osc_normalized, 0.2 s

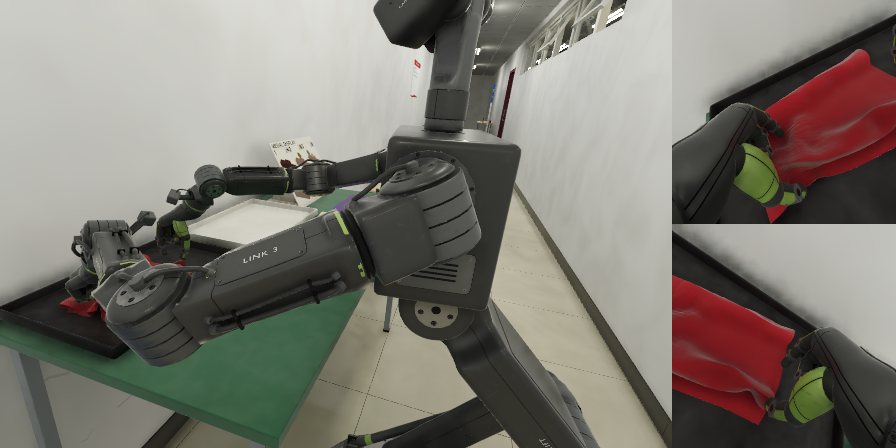R 639 -127 835, 0 10 -99, 99 -13 -1, 28, tips 15 17 124, 15 76 125, 6 43 74, -10 40 66, -21 39 60. L 651 61 805, -4 -29 -96, -99 13 1, 45, tips 15 -6 124, 15 -88 125, 6 -44 74, -10 -41 66, -21 -39 60. Base. Camera 71 618 1235, 18 -93 -33, -98 -21 6

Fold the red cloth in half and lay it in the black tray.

[0.000, 0.000, 0.000, 0.000, 0.000, 0.000, 0.42, 0.000, 0.000, 0.000, 0.000, 0.000, 0.000, 0.000, 0.000, 0.000, 0.000, 0.000, 0.000, 0.000, 0.000, 0.000, 0.000, 0.002, 0.060, 0.000, 0.000, 0.000, -0.01, 0.000, 0.000, 0.000, -0.002, 0.010, 0.006, 0.000, 0.000, 0.000, 0.000, 0.000, 0.000, 0.000, 0.000, 0.000, 0.000, 0.000, 0.000]
